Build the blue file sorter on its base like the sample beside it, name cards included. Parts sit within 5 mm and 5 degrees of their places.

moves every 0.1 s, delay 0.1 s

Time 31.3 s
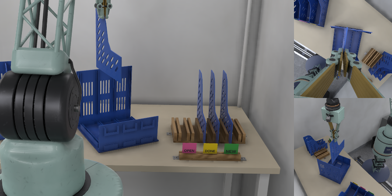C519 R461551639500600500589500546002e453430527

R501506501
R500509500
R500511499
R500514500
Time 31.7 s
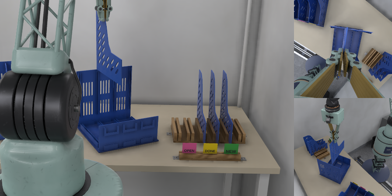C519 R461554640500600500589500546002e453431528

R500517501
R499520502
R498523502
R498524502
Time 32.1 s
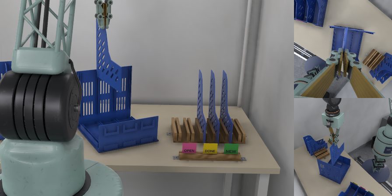C519 R461561640500600500589500546002e453432531

R499525503
R499525502
R498525502
R498525502
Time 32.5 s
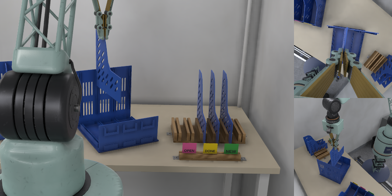C519 R460572641500600500589500546002e453435535

R498524503
R499525503
R499523502
R499522501
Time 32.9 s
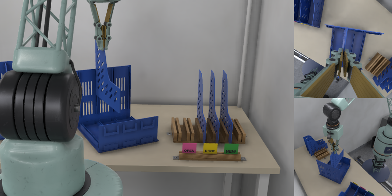C519 R460582642500600500589500546002e453438540

R500520500
R500521500
R501522500
R501524499
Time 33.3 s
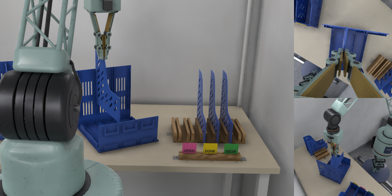C519 R459591642500600500589500546002e453441544

R501526499
R500528500
R500528500
R500526500
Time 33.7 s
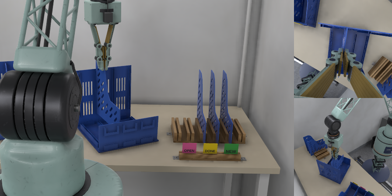C519 R460602642500600500589500546002e454444549

R500521499
R500518500
R500515500
R500512500
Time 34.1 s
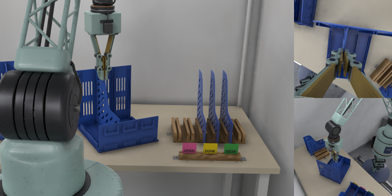C519 R460611642500600500589500546002e454448553

R500508500
hold
hold
R500502500500500500518
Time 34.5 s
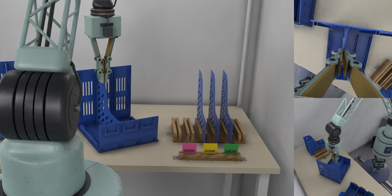C519 R460613642500600500589500546002e454449555

hold
hold
R500500500
hold
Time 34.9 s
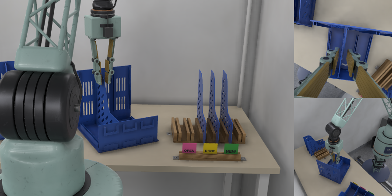C519 R460614642500600500589500546024e454450555

hold
R500494500
R500484500
R500469500
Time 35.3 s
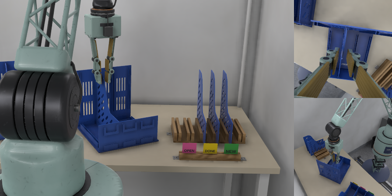C519 R460612642500600500589500546024e454449555

R500455500
R506451501500501500500
R516458502500502500500
R531474504499504500500
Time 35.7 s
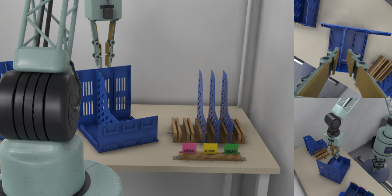C519 R461595642500600501589499545024e454443547

R545488506499506500500
R555499506499507500500
R559503507500508500500
R558504506500508500500
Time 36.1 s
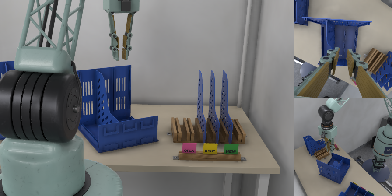C519 R480590644499600500593501538024e462442545

R558503507500508499500
R559504507500508499500
R559503507500508498500
R559503506501508498500
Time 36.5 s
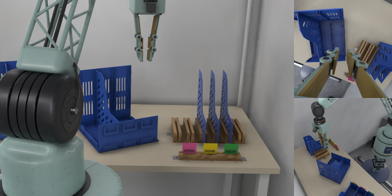C519 R503591647498600500596502527024e475447548

R557503507501508498500
R558503506500508499500
R558503507500508498500
R558504507500508498500
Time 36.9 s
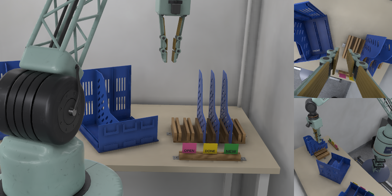C519 R527592649498600499599502516024e487453552

R558503506501508498500
R555505506501507499500
R550506506501506498500
R538511505501505498500
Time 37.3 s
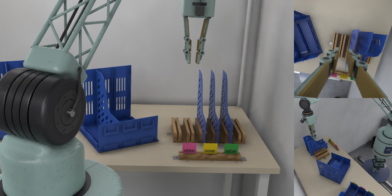C519 R550594651498600499600502505024e501461555

R522516504501503498500
R509516501
R502508500
hold
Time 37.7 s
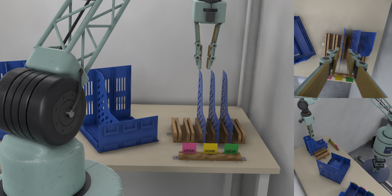C519 R559599652499600500600501501024e507467558

R499500500
hold
hold
R500508500
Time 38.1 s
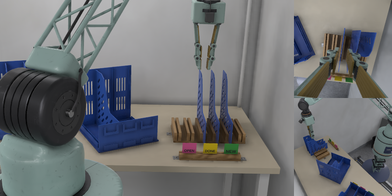C519 R559599652500600500600500502024e507467557

R500517500
R500526500
R500527500
R500524500
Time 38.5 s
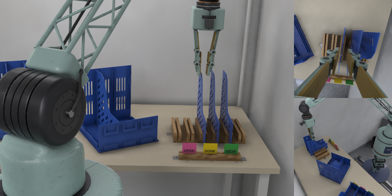C519 R559607652500600500600500502024e508469559

R500519500
R500511500
R500504500
hold
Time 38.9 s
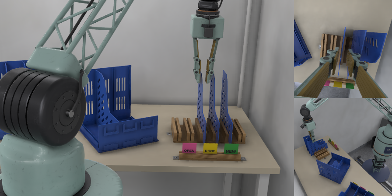C519 R559613652500600500600500502024e509472561

R500500500500500500476
R500500500
hold
hold
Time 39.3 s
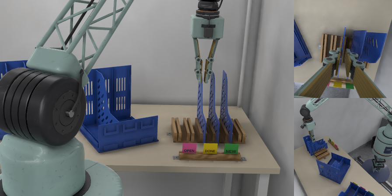C519 R559613652500600500600500502006e509472561

hold
hold
R500498500
R500490500
R500478500
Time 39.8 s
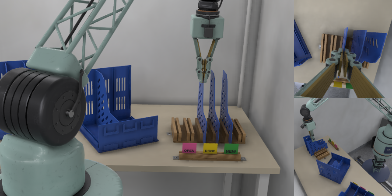C519 R559613652500600500600500502002e509472561

R499462500
R497451500
R488448498499499500500
R477452496499497500500
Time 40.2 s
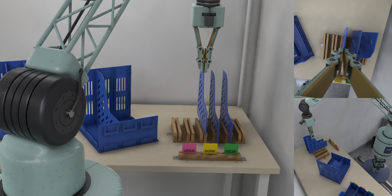C519 R558600652500600501600500502002e507466557

R463462493499496500500
R454470492499495500500
R449476491499494501500
R448479491499494501500
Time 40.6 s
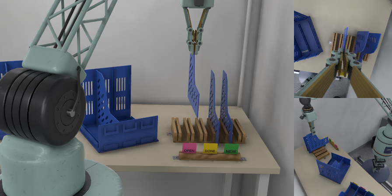C519 R545583650501600501600499507002e496455550

R448479491499494501500
R448479491499494502500
R448479491499494502500
R449480490499494502500
